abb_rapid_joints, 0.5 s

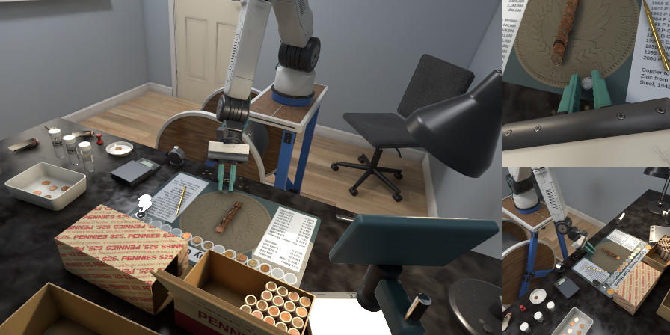R joints 97 39 124 136 29 17, 234 -636 18, 26 -63 -73, -93 -38 0, 18. Camera 514 -1257 538, -27 79 -55, 92 38 10
MoveAbsJ [97.2,38.8,124.0,136.3,29.3,17.5], vmax, fine, tool0;
g_MoveTo 18.2;

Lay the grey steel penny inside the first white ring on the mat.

MoveAbsJ [93.2,35.3,120.7,130.2,23.5,27.3], vmax, fine, tool0;
g_MoveTo 8.2;
